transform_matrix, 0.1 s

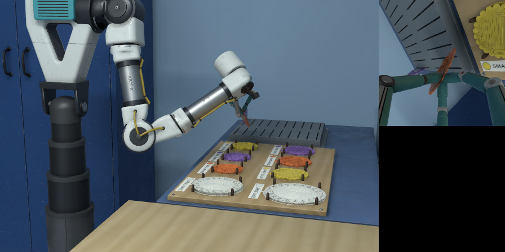R 348 -517 920, 77 1 -63, -38 81 -45, 0, tips 0 -7 199, 4 4 198, -5 4 198. Base. Camera -1578 -878 1300, 94 27 -22, 28 -96 0
matrix: -0.510 -0.375 0.774 0.348 -0.587 0.810 0.006 -0.517 -0.629 -0.451 -0.633 0.920; gripper: 0.000; thumb: 0.000 -0.007 0.199; index: 0.004 0.004 0.198; middle: -0.005 0.004 0.198
base: 0.000 0.000 0.000

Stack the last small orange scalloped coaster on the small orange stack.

matrix: -0.424 -0.474 0.772 0.277 -0.735 0.678 0.013 -0.520 -0.529 -0.562 -0.636 0.915; gripper: 0.010; thumb: 0.000 0.006 0.193; index: -0.012 -0.006 0.191; middle: 0.010 -0.006 0.191
